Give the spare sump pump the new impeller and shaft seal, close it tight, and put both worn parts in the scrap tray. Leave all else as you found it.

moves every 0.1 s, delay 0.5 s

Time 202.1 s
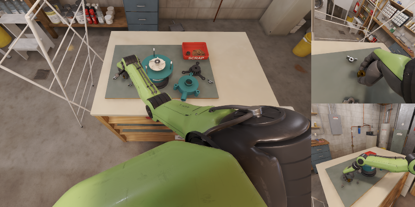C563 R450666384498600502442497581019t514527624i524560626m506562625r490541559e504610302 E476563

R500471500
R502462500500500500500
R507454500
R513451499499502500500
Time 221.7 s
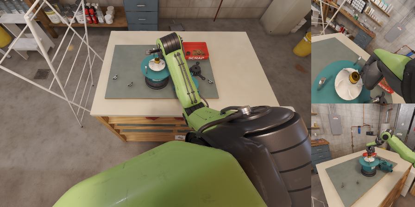C563 R504626384498599515489485598000t521544580i518545624m506543574r490540566e539620297 E476563

Ri501493498
R498501497i502490497
R498501496i502488497
R496501487499498500500i502487496
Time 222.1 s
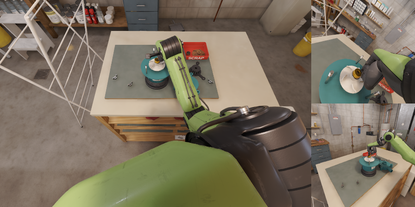C563 R505626378498599516488484598000t521544580i516554626m506543574r490540566e540622293 E476563

R496500479i502485496
R506501484499502500500i503482495
R512500498500506500500i503481495
R510500521500506499500i501497499
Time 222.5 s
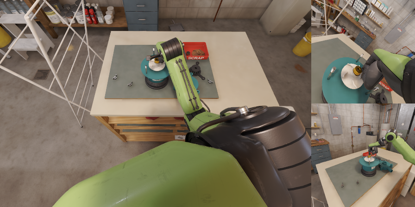C563 R506626377498599516488484598000t521544580i516558627m506543574r490540566e541623292 E476563

R500501537500502500500i500503501
R486501532500497500500i500502501
R477500515500493500500
R485499497i499502501
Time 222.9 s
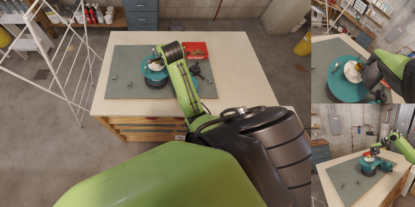C563 R506626372498599515489484598000t521544580i517547624m506543574r490540566e542624290 E476563

R499499486501499500500
R507500481
R506501479i500499500
R501501476499499500500
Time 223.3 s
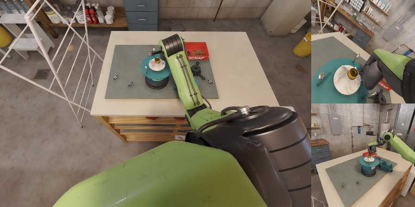C563 R507626383498599515492485598000t521544580i518545624m506543574r490540566e541621296 E476563

R498501474499498500500i501494499
R505501483499502500500i502489497
R513500499500506500500i502490497
R510500523500506499500i501496499
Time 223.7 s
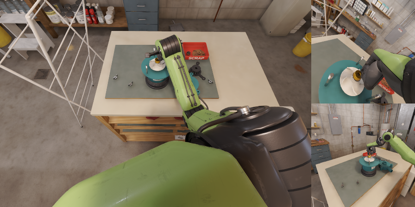C563 R505626380498599516488484598000t521544580i516552626m506543574r490540566e540622295 E476563

R501501538i500501500
R486500532500497500500
R477500514500494500500i499502501
R485499496i500499500
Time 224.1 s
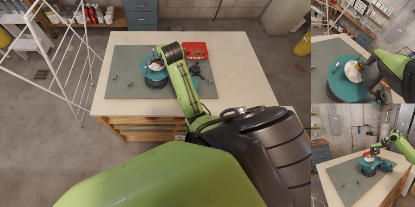C563 R506626372498599516488484598000t521544580i517550625m506543574r490540566e543624290 E476563

R500499487i500499500
R507500482i500501500
R506501479i500499500
R500501475499498500500
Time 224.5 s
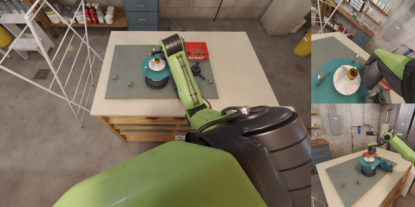C563 R507626383498599515491485598000t521544580i518546624m506543574r490540566e541621296 E476563

R497501474i501495499
R505501483500502500500i502486496
R512500499500506500500i502486496
R510500522500506500500i501496499
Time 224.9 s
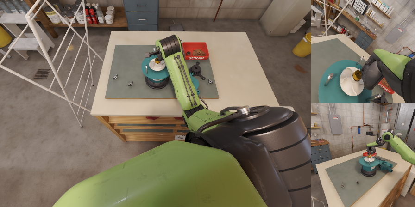C563 R505626380498599516488484598000t521544580i517552626m506543574r490540566e540622295 E476563

R501501538
R487501532500497500500i500502501
R477500515500493500500
R484498497i499502501
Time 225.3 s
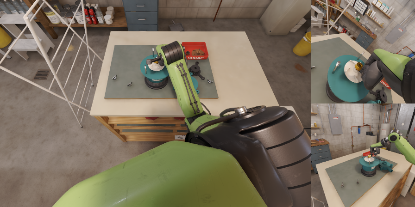C563 R506626372498599516488484598000t521544580i517550625m506543574r490540566e542624290 E476563

R500498486500499500500
R508500481
R506501479
R500501476500498500500
